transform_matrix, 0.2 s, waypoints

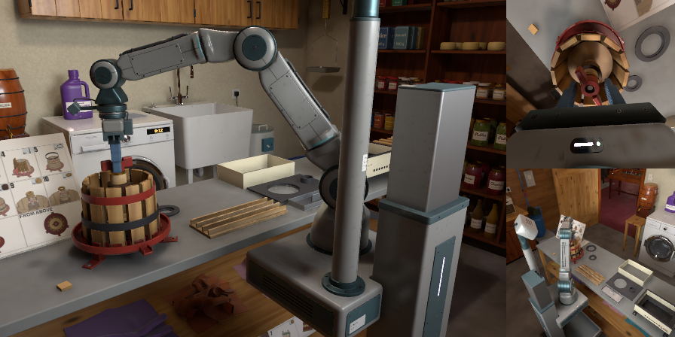R 449 413 980, 0 -1 -100, 92 -39 0, 52. Base. Camera -539 772 1265, 74 -61 -28, -63 -78 1
matrix: 0.385 0.923 0.001 0.449 0.923 -0.385 -0.005 0.413 -0.004 0.003 -1.000 0.980; gripper: 0.052
base: 0.000 0.000 0.000

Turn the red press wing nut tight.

matrix: 0.392 0.920 0.001 0.449 0.920 -0.392 -0.004 0.413 -0.003 0.003 -1.000 0.981
